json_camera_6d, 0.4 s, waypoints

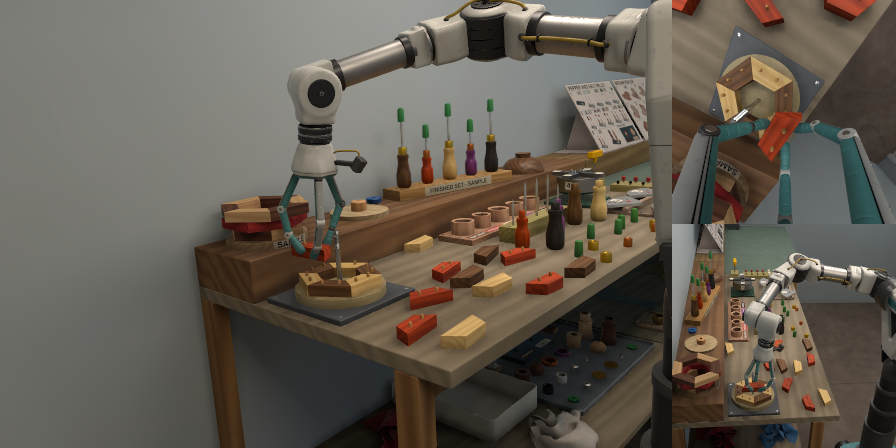R -43 48 1109, -3 94 33, -72 21 -66, 35, tips 0 -30 200, 15 12 198, -17 12 198. Base. Camera 403, -7 -97 -22
{"arm": {"position": [-0.043, 0.048, 1.109], "rotation": [0.695, 0.256, -0.671, -0.718, 0.211, -0.663], "gripper": 0.035, "thumb": [0.000, -0.030, 0.200], "index": [0.015, 0.012, 0.198], "middle": [-0.017, 0.012, 0.198]}, "base": [0.000, 0.000, 0.000]}

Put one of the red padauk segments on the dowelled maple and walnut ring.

{"arm": {"position": [-0.042, 0.075, 1.112], "rotation": [0.701, 0.258, -0.665, -0.712, 0.207, -0.670], "gripper": 0.021, "thumb": [0.000, -0.022, 0.198], "index": [0.012, 0.006, 0.197], "middle": [-0.014, 0.008, 0.197]}, "base": [0.000, 0.000, 0.000]}
